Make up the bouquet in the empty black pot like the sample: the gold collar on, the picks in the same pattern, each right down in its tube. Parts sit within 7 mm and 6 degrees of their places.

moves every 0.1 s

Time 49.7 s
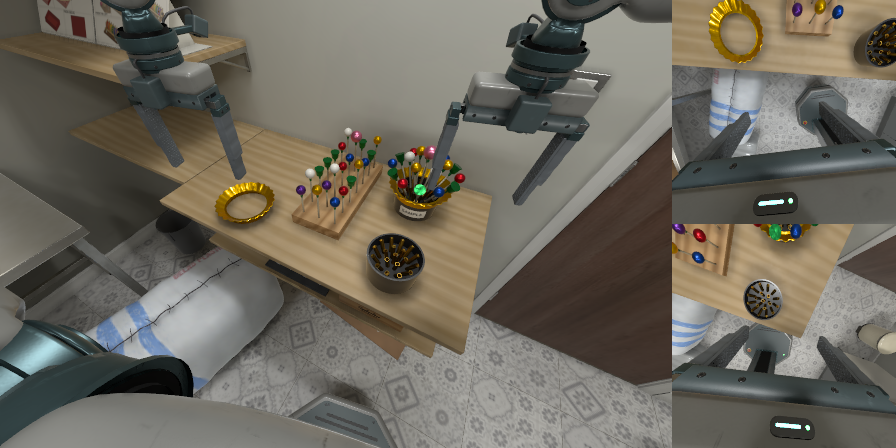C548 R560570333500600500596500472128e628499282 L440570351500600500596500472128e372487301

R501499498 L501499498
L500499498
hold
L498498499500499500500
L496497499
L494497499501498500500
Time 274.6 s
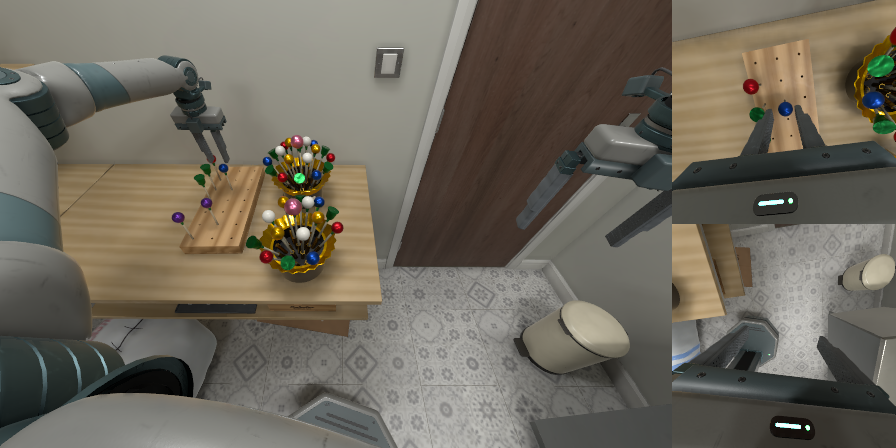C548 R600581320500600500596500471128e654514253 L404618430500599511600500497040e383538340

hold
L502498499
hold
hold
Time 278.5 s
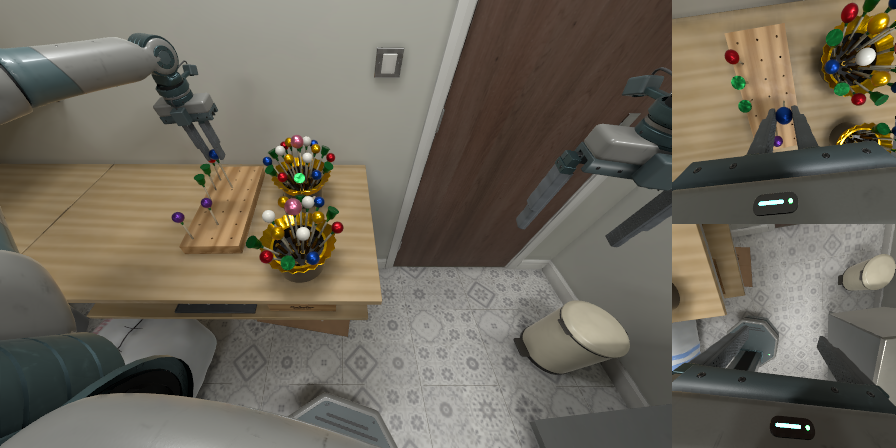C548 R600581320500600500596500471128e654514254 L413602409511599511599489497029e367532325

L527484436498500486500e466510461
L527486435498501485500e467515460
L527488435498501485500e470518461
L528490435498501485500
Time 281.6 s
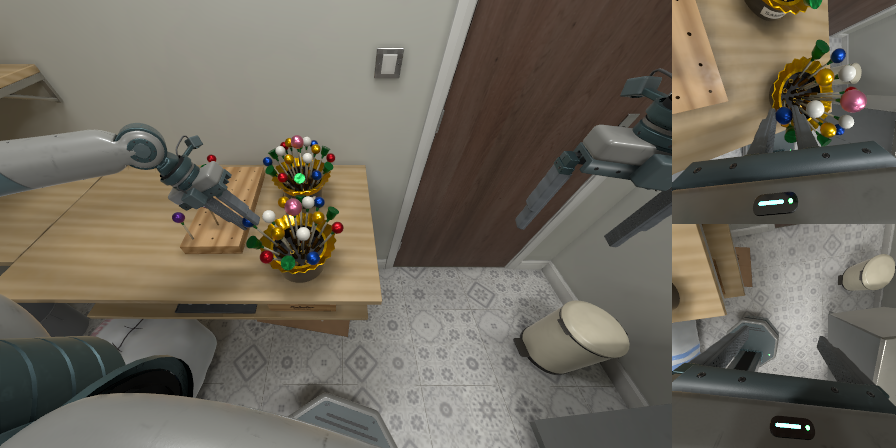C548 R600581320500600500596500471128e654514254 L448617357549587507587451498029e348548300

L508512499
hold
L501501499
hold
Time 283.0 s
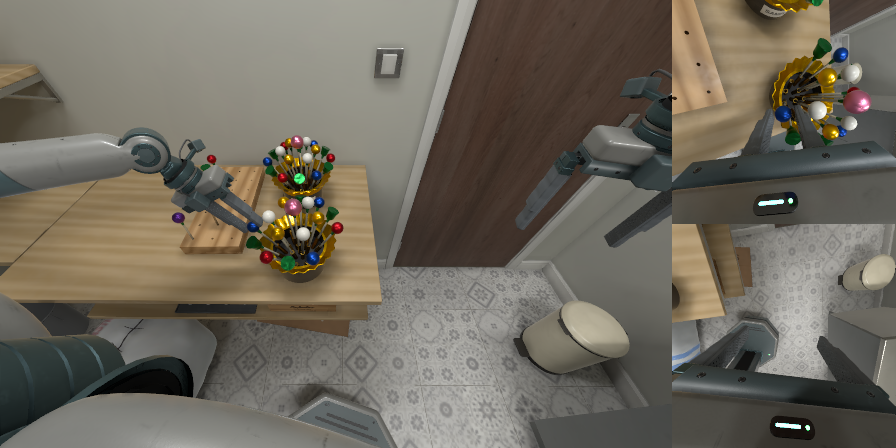C548 R600582320500600500596500471128e654514254 L447617358549587508587451498040e347548299

L456475529502500507500
L451485542502499510500
L450492549503499512503
L450497551503499514500
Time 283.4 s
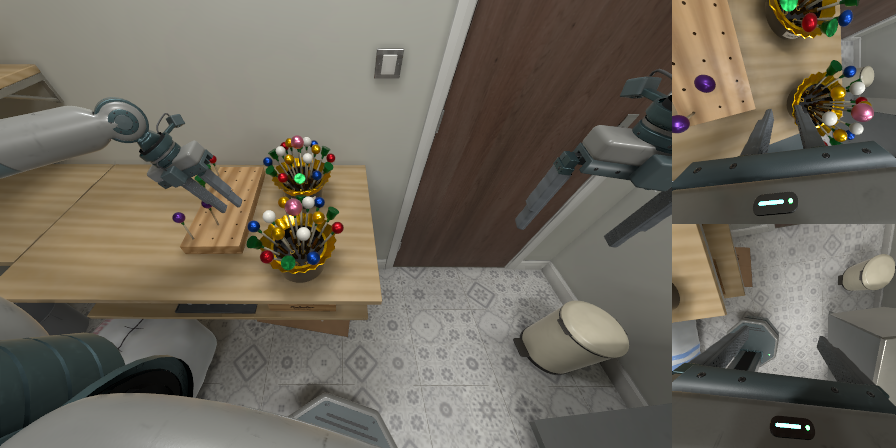C547 R600581320500600500596500471128e654515254 L432610370541591510591459497043e347547299

L450499552504499515500e513486523
L450501552504499516500e514483524
L450502552505499517500
L450504553505499517500
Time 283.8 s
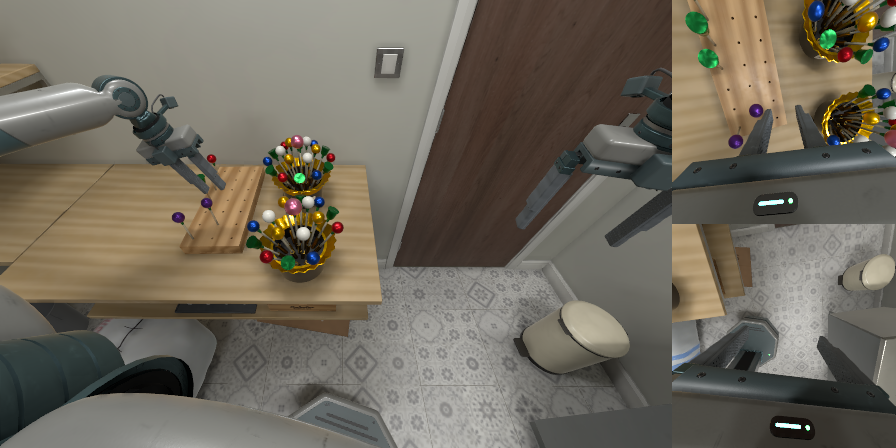C548 R600581320500600500596500471128e654514254 L417610385528595513596472497043e351542306

L451506553505499517500
L451508553504499515500
L453511552504499514500e523489531
L457517547504499512500
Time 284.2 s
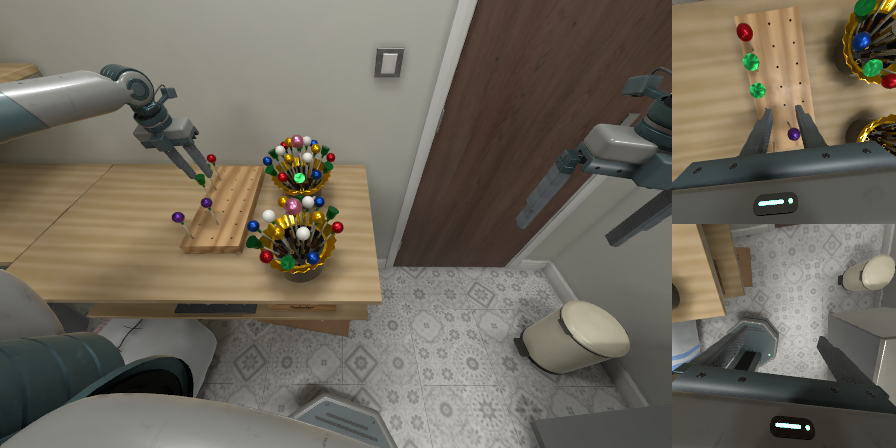C548 R600581320500600500596500471128e654514254 L399613405510598518600491497043e357539315

L464521540504499510500
L476517525
L488509513
L497502503501500502500
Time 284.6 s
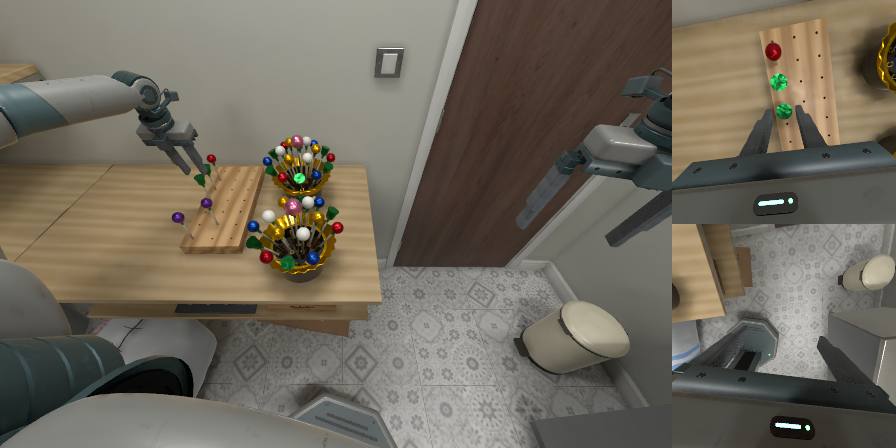C548 R600581320500600500596500471128e654514253 L389619415502598520600499497043e362539321

hold
L501499499
hold
L501505499
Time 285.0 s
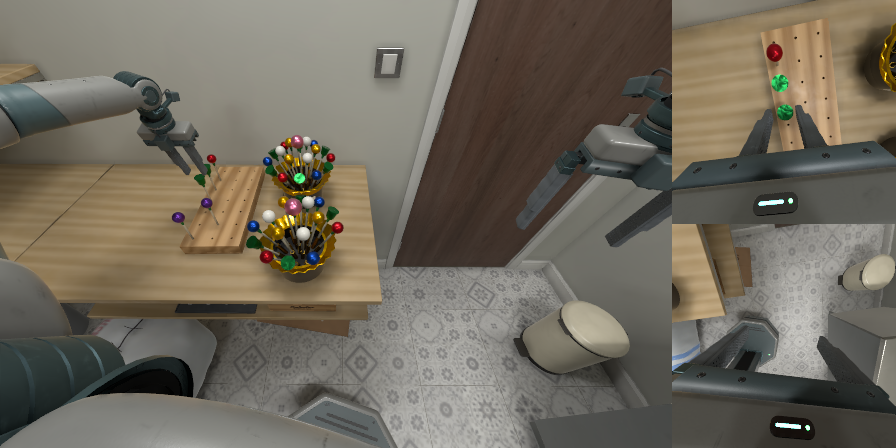C548 R600581320500600500596500471128e654514254 L389619416500598521600500497043e363539322

L501514499
L501520499
L500520499
L500515499
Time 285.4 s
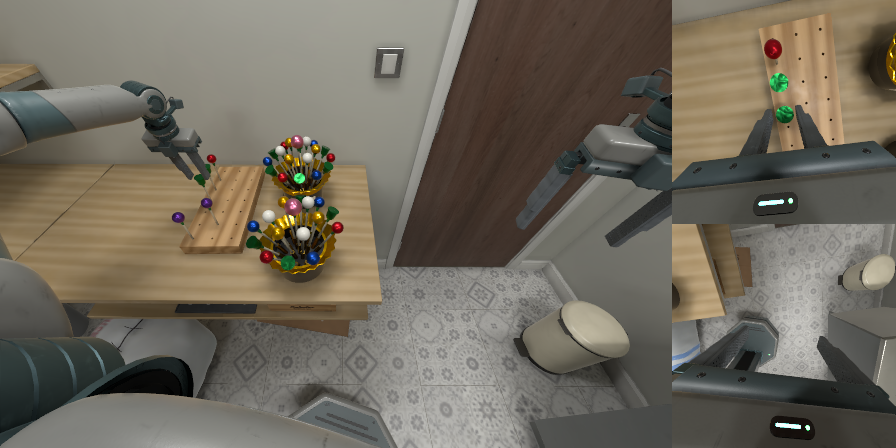C548 R600581320500600500596500471128e654514254 L389625416500598521600500497043e363540322

hold
L501502498
hold
L501498498500500500497
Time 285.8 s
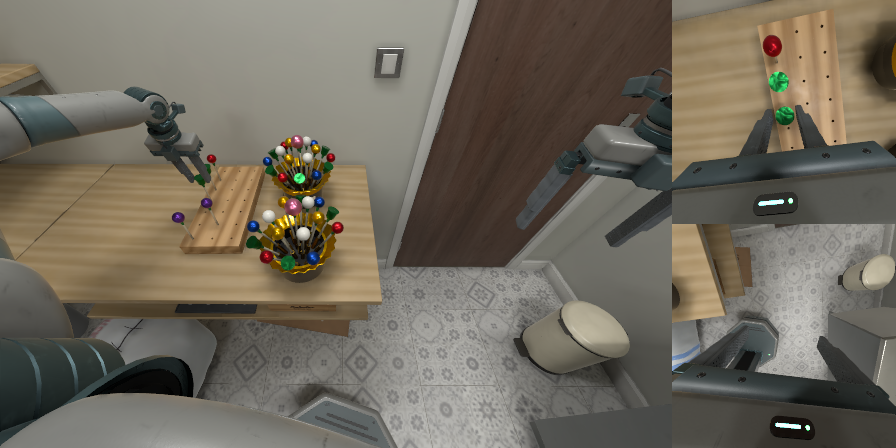C548 R600581320500600500596500471128e654514254 L389627416500598521600500497043e363541322

L501498499500500500496
hold
L501499499500500500497
hold
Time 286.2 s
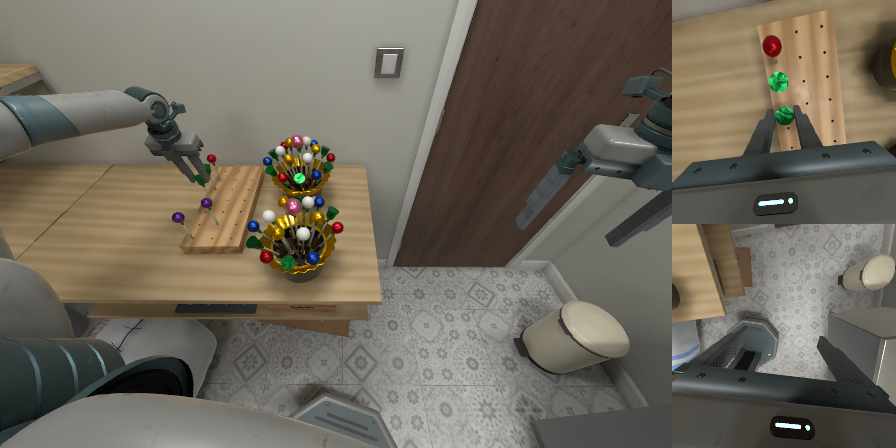C548 R600581320500600500596500471128e654514254 L390627416500598521600500497036e363541323

L500499498500500500497
hold
L500498499501500500497
hold
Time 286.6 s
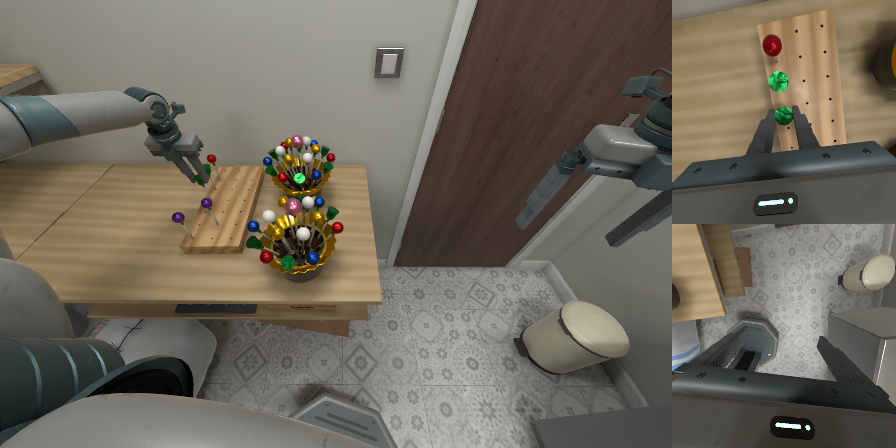C548 R600581320500600500596500471128e654514254 L389627416500598521600500497031e363541322

hold
L501498498500500500500
hold
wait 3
L500484499
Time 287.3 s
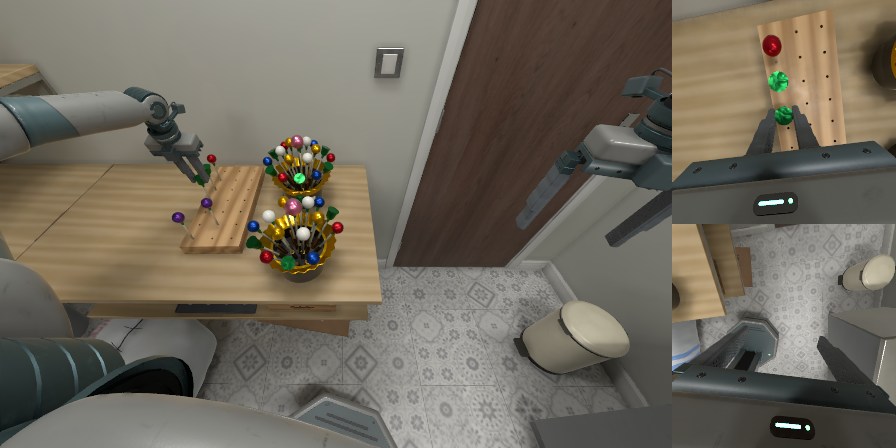C548 R600581320500600500596500471128e654514254 L390627416501598521600500497030e363541322

L501469498
L503452497e500485498
L508445493499500499500e500481496
L519446485498500497500
